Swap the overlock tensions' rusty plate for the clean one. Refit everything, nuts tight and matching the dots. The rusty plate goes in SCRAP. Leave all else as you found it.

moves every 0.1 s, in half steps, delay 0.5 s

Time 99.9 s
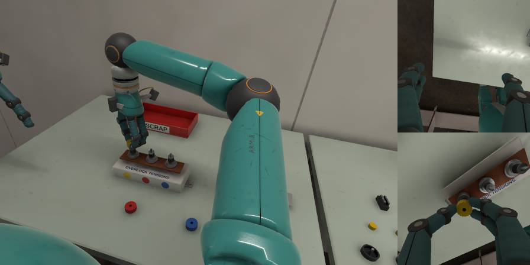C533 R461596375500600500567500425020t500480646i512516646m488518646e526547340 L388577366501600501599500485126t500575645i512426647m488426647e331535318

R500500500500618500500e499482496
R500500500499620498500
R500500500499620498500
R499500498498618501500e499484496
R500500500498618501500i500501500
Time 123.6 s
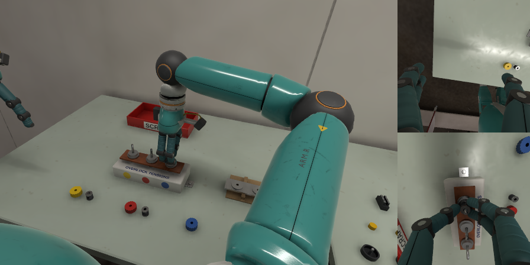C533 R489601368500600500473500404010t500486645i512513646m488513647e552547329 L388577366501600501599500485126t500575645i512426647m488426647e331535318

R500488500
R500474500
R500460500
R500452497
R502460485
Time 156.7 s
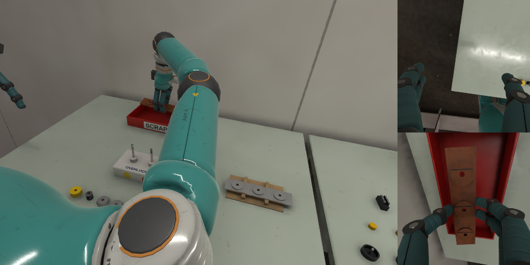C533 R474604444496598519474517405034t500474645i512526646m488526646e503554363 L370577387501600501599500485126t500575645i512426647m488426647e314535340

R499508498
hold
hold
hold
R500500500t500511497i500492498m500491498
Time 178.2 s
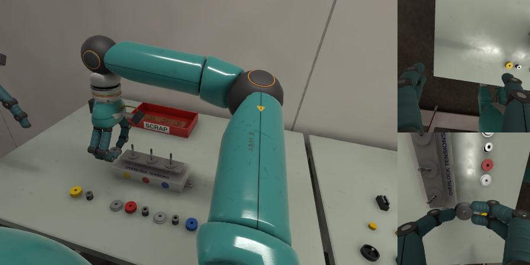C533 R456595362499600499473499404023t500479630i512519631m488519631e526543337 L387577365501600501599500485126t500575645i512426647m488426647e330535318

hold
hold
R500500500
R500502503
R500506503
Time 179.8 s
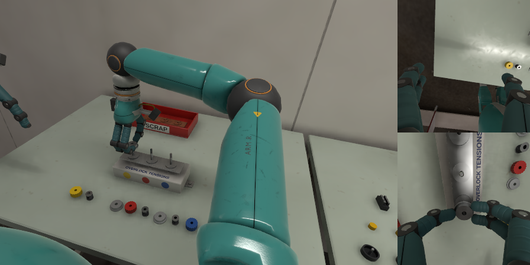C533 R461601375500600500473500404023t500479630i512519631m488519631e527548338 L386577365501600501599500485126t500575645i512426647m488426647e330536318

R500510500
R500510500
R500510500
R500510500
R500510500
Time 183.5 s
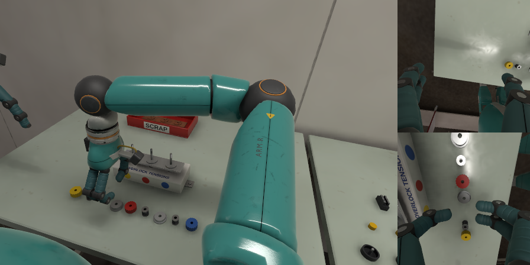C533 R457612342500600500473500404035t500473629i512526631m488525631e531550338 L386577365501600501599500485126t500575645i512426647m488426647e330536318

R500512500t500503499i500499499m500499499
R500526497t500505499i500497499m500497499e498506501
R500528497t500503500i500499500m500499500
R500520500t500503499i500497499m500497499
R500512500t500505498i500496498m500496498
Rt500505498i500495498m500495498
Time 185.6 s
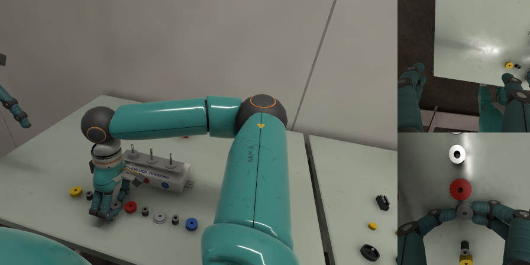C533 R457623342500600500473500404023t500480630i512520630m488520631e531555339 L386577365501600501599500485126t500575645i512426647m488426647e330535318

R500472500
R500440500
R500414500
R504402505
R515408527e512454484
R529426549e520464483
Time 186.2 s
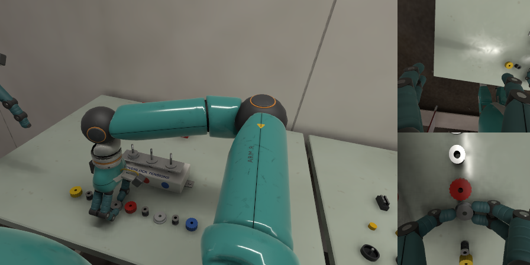C533 R457620342500600500473500404023t500480630i512520630m488519631e531553338 L387577365501600501599500485126t500575645i512426647m488426647e330536318

R543456571e528486486
R551484586
R553500589500500500500
R550502581
R536510559
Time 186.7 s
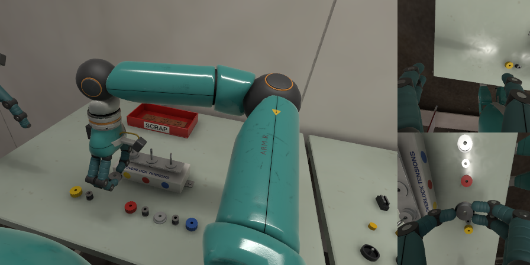C533 R461597347500600500473500404023t500480630i512520631m488519631e534542335 L386577365501600501599500485126t500575645i512426647m488426647e330536318

R520516535
R509514516
hold
hold
hold
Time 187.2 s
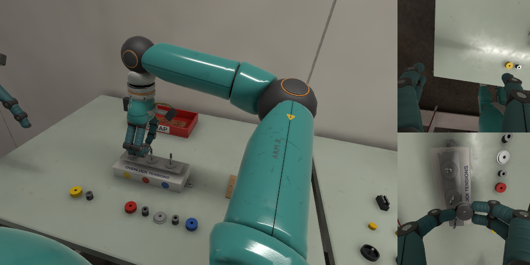C533 R473595367500600499473499404023t500480630i512520631m488519631e539545334 L387577365501600501599500485126t500575645i512426647m488426647e330536318

hold
hold
R500502503500500497500
R500506506502500496500
R500508503502500496500
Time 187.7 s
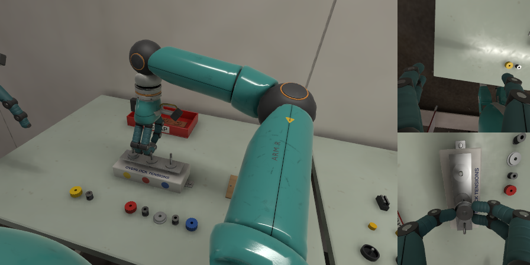C533 R475598370500600500473500404023t500480630i512520631m488519631e539547334 L386577365501600501599500485126t500575645i512426647m488426647e330536318

R500510500e497496500
R500512500
R500510500
R500510500
R500510500
R500510500
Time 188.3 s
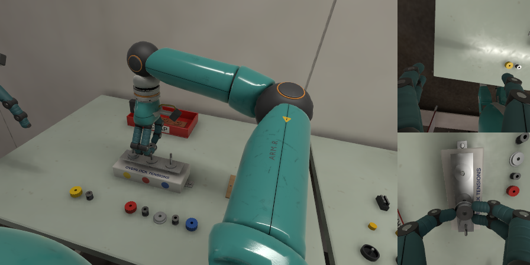C533 R475599371503600501473501404023t500480630i512520631m488519631e538547335 L386577365501600501599500485126t500575645i512426647m488426647e330536318

R500510500
R500510500
R500510500
R500512500
R500512500
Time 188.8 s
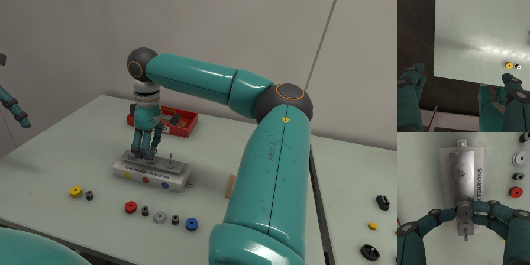C533 R475602371503600501473501404023t500480630i512520631m488519631e538547335 L387577365501600501599500485126t500575645i512426647m488426647e330536318

R500510500
R500510500
R500510500
R500510500
R500510500
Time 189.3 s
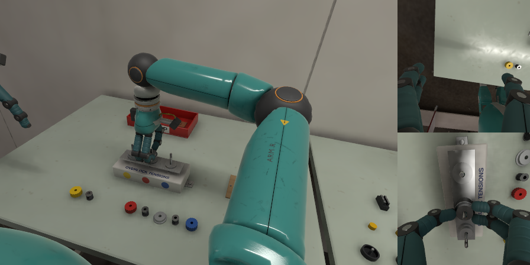C533 R475605371503600501473501404023t500480630i512520631m488519631e539549335 L386577365501600501599500485126t500575645i512426647m488426647e330536318

R500508500
R500506500
hold
hold
Rt500505498i500496499m500496498
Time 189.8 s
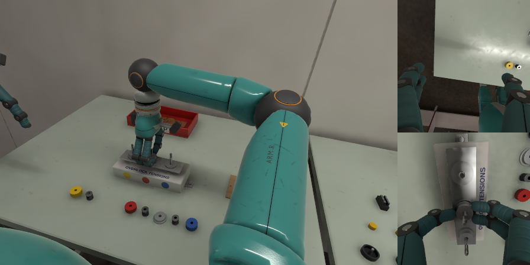C533 R475608371503600501473501404023t500480630i512520631m488519631e539551335 L386577365501600501599500485126t500575645i512426647m488426647e330536318

R500502500500498500500t500501500i500499500m500499500
R500500500t500498500i500502500m500502500
Rt500497500i500503500m500503500
R500496500t500495500i500505500m500505500
R500490500t500495500i500505500m500505500
R500482500
R500472500
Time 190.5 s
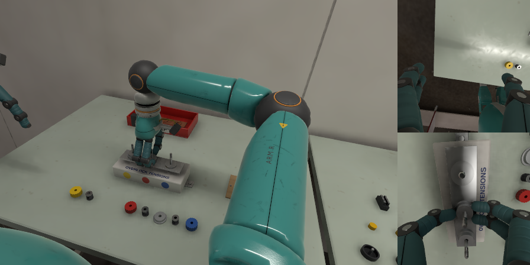C533 R475608371503600501474502404023t500480630i512520631m488519631e539551335 L386577365501600501599500485126t500575645i512426647m488426647e330536318

R500460500
R502452496e498472494
R505458482e509474489
R509470465500502500500e521478484
R517486437498502501500e538484477
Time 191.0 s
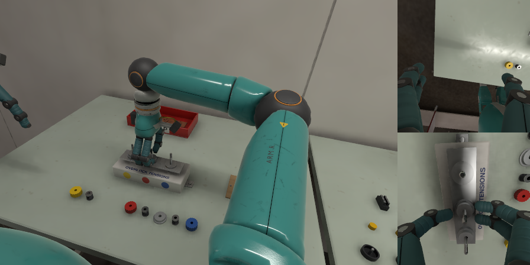C533 R475606371503600501474501404034t500474630i512525631m488525631e539549335 L386577365501600501599500485126t500575645i512426647m488426647e330536318

R524494415
R527500403
R528504401498500501500
R526520405
R524540418
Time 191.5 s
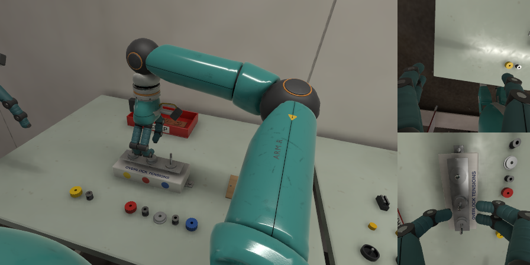C533 R476596365502600501473502404035t500474630i512526631m488525631e543543331 L386577365501600501599500485126t500575645i512426647m488426647e330536318

R515568447497500503500e526522488
R506588476
R502580493
R502560499
R500532500
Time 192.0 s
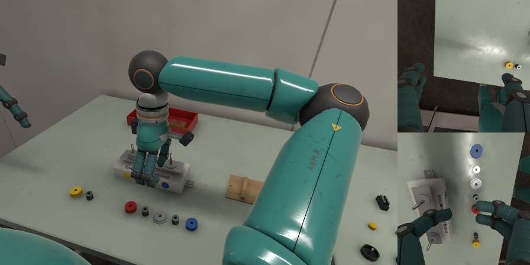C533 R483597342501600501473502404035t500474630i512526631m488526631e555543324 L386577365501600501599499485126t500575645i512426647m488426647e330536318

hold
hold
hold
hold
R500512500t500502500m500499500
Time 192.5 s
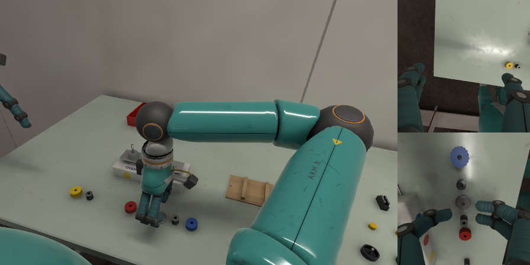C533 R485617334500600500473500404035t500474630i512526631m488526631e558552324 L386577365501600501599500485126t500575645i512426647m488426647e330536318

R500526500t500505499i500498499m500498499
R502528499t500502500i500497500
R502522499t500502499i500498499
R500512500t500503498i500498499m500497499
Rt500505498i500497499m500496499
hold
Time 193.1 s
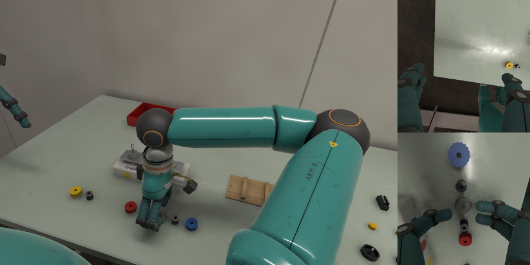C533 R485620334500600500473500404033t500475630i512525630m488525631e558554325 L386577365501600501599500485126t500575645i512426647m488426647e330536318

Rt500497502i500500501m500501501
Rt500495502
Rt500496502i500497501m500501501
Rt500499500i500496500
Ri500495500
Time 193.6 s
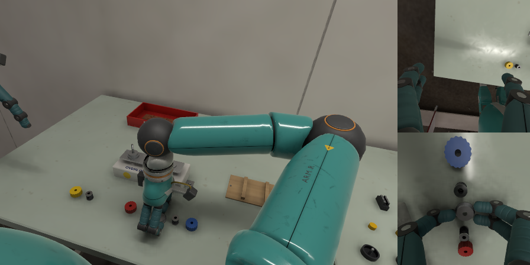C533 R485623334500600500473500404024t500480628i512522629m488521630e558556325 L386577365501600501599500485126t500575645i512426647m488426647e330536318

Rt500502500i500501500
Rt500505499i500499499m500497499
Rt500503500i500497500m500497500
Rt500504500m500495500
Rt500498500i500501500m500495500
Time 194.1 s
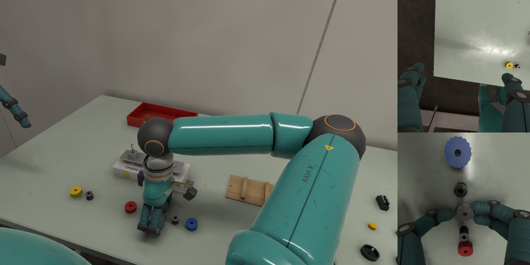C533 R485623334500600500473500404027t500476630i512519630m488523631e558556325 L386577365501600501599500485126t500575645i512426647m488426647e330536318

Rt500502499i500499499m500498499
Rt500506497i500497498m500496498
hold
Rt500504498i500499500m500498499
Rt500505497i500497499m500496498
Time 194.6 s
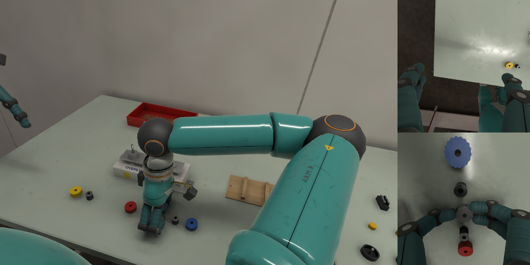C533 R485623334500600500473500404022t500479630i512517630m488520631e558556325 L386577365501600501599500485126t500575645i512426647m488426647e330536318

Rt500506497i500496499m500495498
Rt500506497m500494497
Rt500507497i500496499m500493497
hold
hold
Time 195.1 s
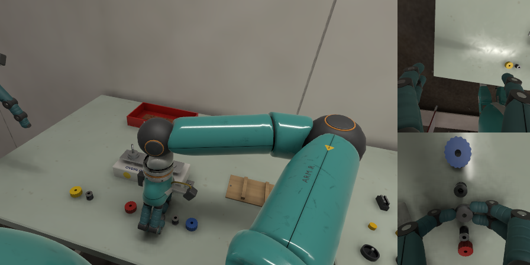C533 R485623334500600500473500404021t500480629i512516630m488520631e558556325 L386577365501600501599500485126t500575645i512426647m488426647e330536318

hold
R500472500i500496498
R500440500t500508496m500492497
R498414501e499448487
R501404504i500495498e500444484
R504408529e498458489
R505424554m500492496e492472497
R507454581t500509496m500491496e485490507
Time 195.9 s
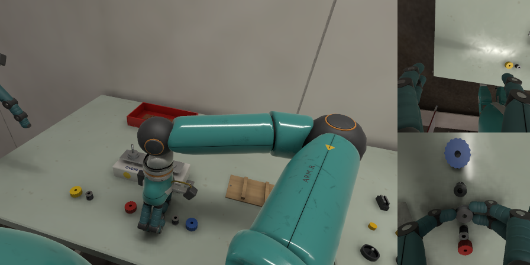C533 R485618334500600500473500404021t500480629i512516630m488520631e559552324 L387577365501600501599500485126t500575645i512426647m488426647e330536318

R509484598e482504516
R509500601t500509495e480512520
R509502593e474512522
R508510567e482510516
R504518539
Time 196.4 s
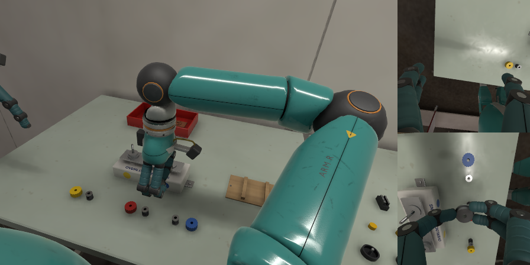C533 R486596343500600500473500404021t500480629i512516630m488520631e557542323 L387577365501600501599500485126t500575645i512426647m488426647e330536318

R502514517
R500506506
hold
hold
hold
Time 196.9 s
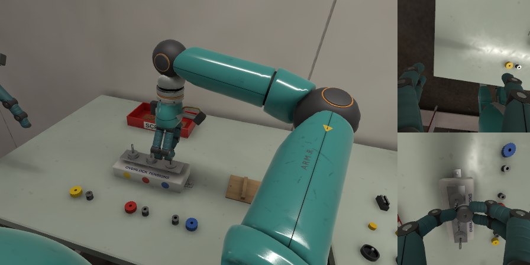C533 R488596365500600499473499404020t500480630i512516630m488520631e551545327 L386577365501600501599500485126t500575645i512426647m488426647e330536318

R503504500503500500500
R506506500504500502500
R506508500
R503510500
R500510500
R500510500
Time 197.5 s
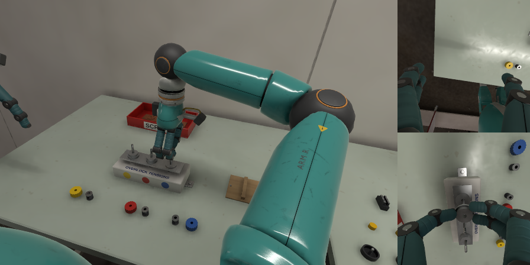C533 R488598367500600500473500404020t500480630i512516630m488520631e551546328 L386577365501600501599500485126t500575645i512426647m488426647e330536318

R500510500
R500512500
R500512500
R500510500
R500510500
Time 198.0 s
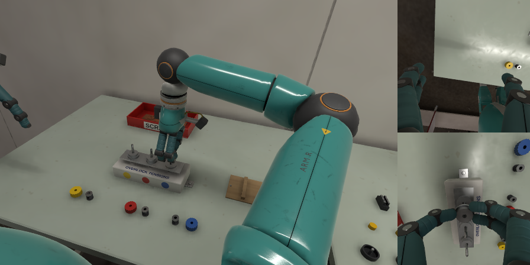C533 R489600367500600502473501404020t500480630i512516630m488520631e553547327 L386577365501600501599500485126t500575645i512426647m488426647e330536318

R500512500
R500500500
hold
hold
hold
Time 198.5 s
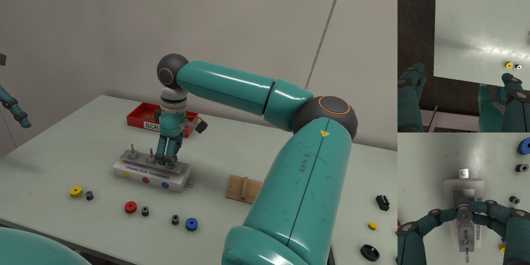C533 R489603367500600502473502404020t500480630i512516630m488520631e553549327 L387577365501600501599500485126t500575645i512426647m488426647e330536318

hold
hold
hold
R498498501
hold
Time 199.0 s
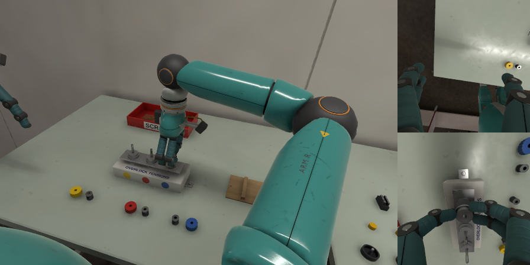C533 R489603367500600502473501404020t500480630i512516630m488520631e553549327 L387577365501600501599500485126t500575645i512426647m488426647e330536318

R497504500
R497508500
R500500500
hold
hold
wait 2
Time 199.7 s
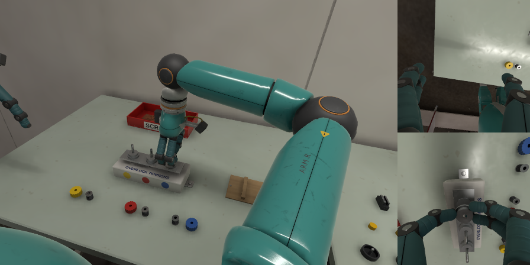C533 R489603367500600502473502404020t500480629i512515630m488520631e553549327 L387577365501600501599500485126t500575645i512426647m488426647e330536318

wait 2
R497500500
R497498500
R497500500
R497504500
R497508500
R500500500
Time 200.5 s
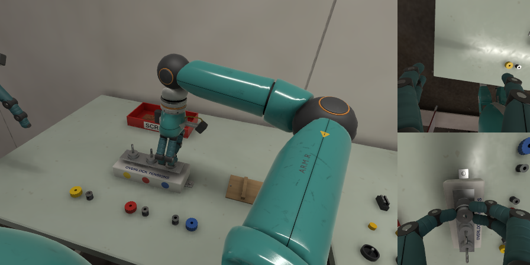C533 R489603367500600502473501404020t500480629i512516630m488520631e553549327 L387577365501600501599500485126t500575645i512426647m488426647e330536318

hold
R498500501
hold
hold
hold
hold
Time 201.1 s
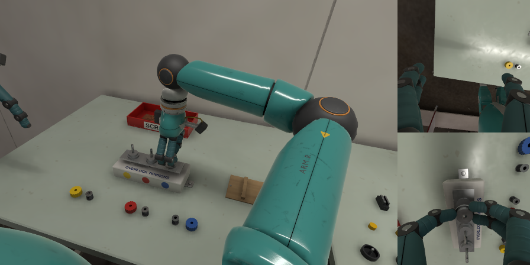C533 R489603367499600502473501404020t500480630i512515630m488520631e553549327 L387577365501600501599500485126t500575645i512426647m488426647e330536318

hold
R497498500
R497500500
R497504500
R498508501
R498512501
R500500500
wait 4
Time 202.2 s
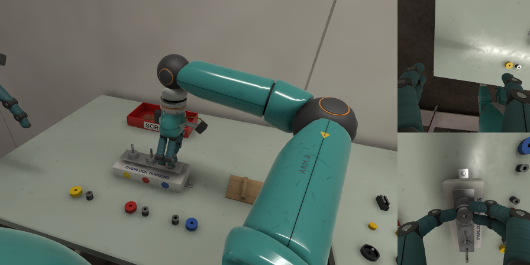C533 R489603367499600502473502404021t500480629i512516630m488521631e553549327 L387577365501600501599500485126t500575645i512426647m488426647e330536318

hold
R497500500
R497498500
hold
R498502501
R498506501
R497510500
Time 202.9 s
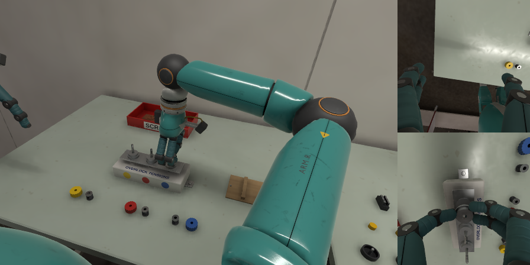C533 R489603367500600502473501404020t500480629i512515630m488520631e553549327 L387577365501600501599500485126t500575645i512426647m488426647e330536318

R500500500
R498500501
hold
hold
hold
hold
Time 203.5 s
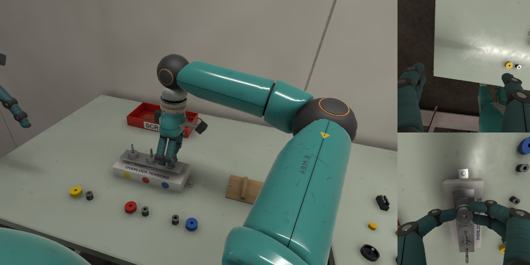C533 R489603367499600502473501404020t500480629i512515630m488520631e553549327 L387577365501600501599500485126t500575645i512426647m488426647e330536318

hold
hold
R500498500
R500500500
R500504500
R500508500
R500512500
R500500500
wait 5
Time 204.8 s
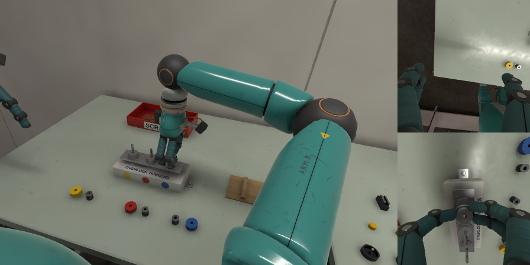C533 R489603367499600502473502404021t500480629i512515630m488520630e553549327 L387577365501600501599500485126t500575645i512426647m488426647e330536318

hold
R502498499
hold
R503502500
R501508502
R500510500
R500510500
R500508500
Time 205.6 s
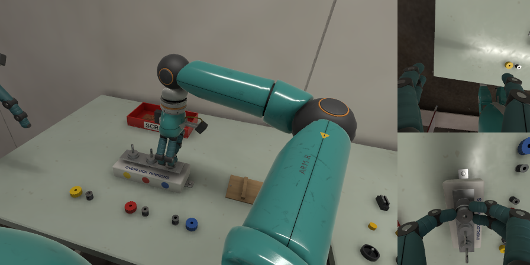C533 R490602367500600502473501404020t500480629i512515630m488520631e553549327 L386577365501600501599500485126t500575645i512426647m488426647e330536318

R500508500
R500510500
R500510500
R500510500
R500510500
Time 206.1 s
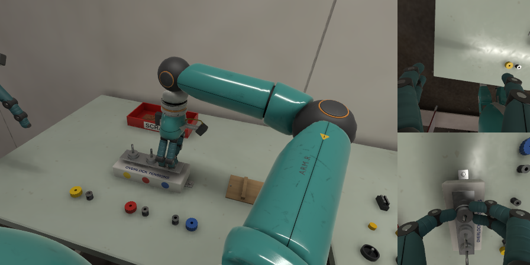C533 R490604367500600502473501404020t500480629i512515630m488520631e554550327 L386577365501600501599500485126t500575645i512426647m488426647e330536318

R500508500
R500508500
hold
hold
Rt500508496m500491496
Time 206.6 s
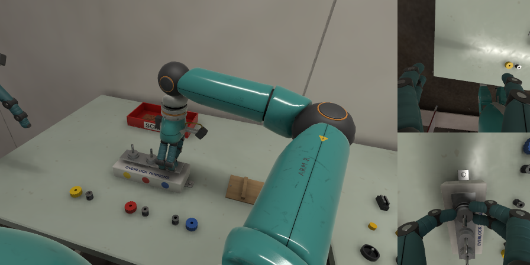C533 R490607367500600502473501404020t500480629i512515630m488520631e554552328 L386577365501600501599500485126t500575645i512426647m488426647e330536318

Rt500504498i500497499m500495498
R500500500502498499500t500499500i500501500m500500501
Rt500498500i500502500m500502500
R500498500t500497500i500504500m500503500
R500496500t500496500i500505500m500505500
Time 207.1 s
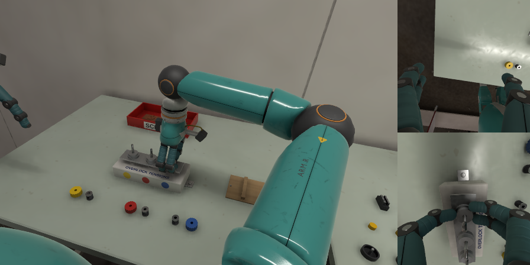C533 R490608367500600502473501404020t500480629i512515630m488520631e554552328 L386577365501600501599500485126t500575645i512426647m488426647e330536318

R500492500t500495500i500508500
R500484500m500502500
R500478500
R500470500
R500460500
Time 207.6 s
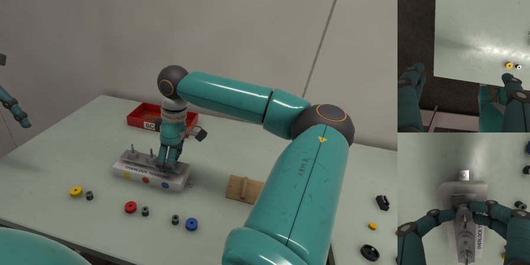C533 R490608367500600502474502403026t500478629i512518630m488523631e554552328 L386577365501600501599500485126t500575645i512426647m488426647e330536318

R500450500
R500448500e492470497
R500466500
R500488500
hold
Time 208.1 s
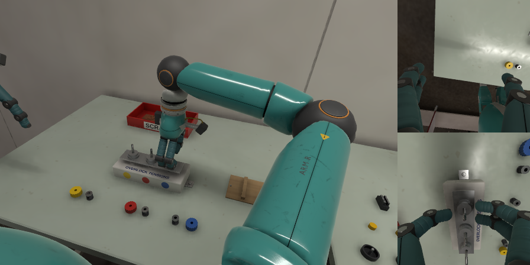C533 R490601367500600502474502404034t500474629i512525630m488525631e553549327 L387577365501600501599500485126t500575645i512426647m488426647e330536318

R500500500
Ri500501500
Rt500495506i500506506m500506506
Rt500481515i500521515m500521515
Rt500462517i500538517m500538516
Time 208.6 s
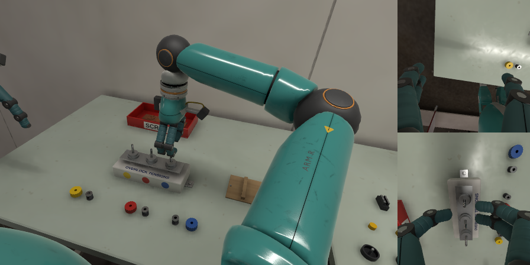C533 R490593367500600502474502404034t500474629i512525630m488525631e552545327 L387577365501600501599500485126t500575645i512426647m488426647e330536318

Rt500463511i500541510m500541509
Rt500470502
Rt500484498i500514499m500514499
Ri500504499
hold
Rt500504500i500496500m500496500
R500492494t500512500i500489500m500488500
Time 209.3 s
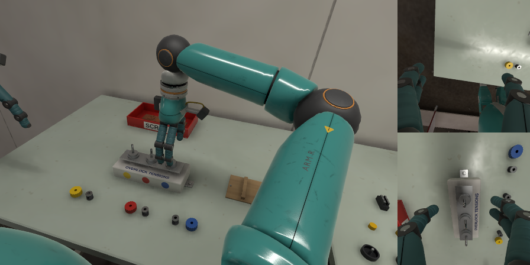C533 R490593367500600502474502404113t500436648i512566648m488566648e552545327 L386577365501600501599500485126t500575645i512426647m488426647e330536318

R501484489t500512500i500489500
R503484479t500510499i500490499m500489499
R505492469498500501500t500507499i500490499m500489499
R507498457t500506500i500489500m500489500
R508500448t500505500i500488500m500488500
R508500442499500498500t500506500i500488500m500487500
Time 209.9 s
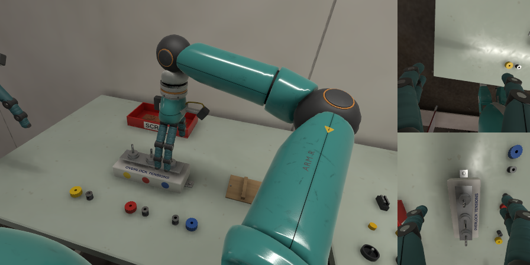C533 R490593366500600502474502404122t500430646i512569647m488569647e553545326 L386577365501600501599500485126t500575645i512426647m488426647e330536318

R507502441t500507500i500488500m500488500e521490479
R507502441t500508500i500488500m500488500e521486476
R510502441t500509500i500488500m500488500e520492477
R510508444497502500500t500509500i500488500m500488500e520498480
R508516445t500509500i500488500m500488500
